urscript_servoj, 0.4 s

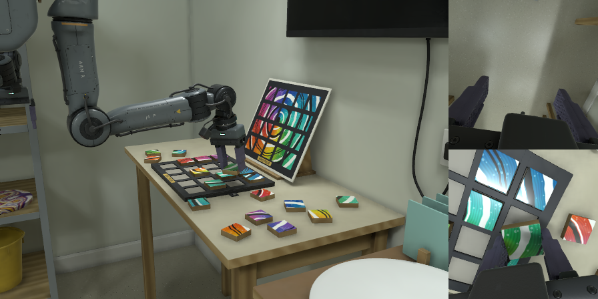R joints 0 -4 90 106 -1 -92 -34, 40 -649 871, -1 -17 -98, -82 -56 10, 49. L joints 27 -12 -48 81 35 -111 14, 457 -78 967, 0 0 -100, 0 -100 0, 94. Torso joints 611. Base. Camera -1032 -129 1246, 88 -40 -26, -42 -91 -1
servoj([-0.0057, -0.0727, 1.5678, 1.8497, -0.0186, -1.6019, -0.5873]) # right
rq_move(122) # right
servoj([0.4699, -0.2069, -0.8317, 1.4142, 0.6141, -1.9455, 0.2497]) # left
rq_move(0) # left
set_torso([0.611])
set_base([0.000, 0.000, 0.0000])

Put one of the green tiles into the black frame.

servoj([-0.0696, -0.0974, 1.3009, 1.8658, 0.2618, -1.6998, -0.0565]) # right
rq_move(138) # right
servoj([0.4698, -0.2079, -0.8313, 1.4135, 0.6143, -1.9449, 0.2496]) # left
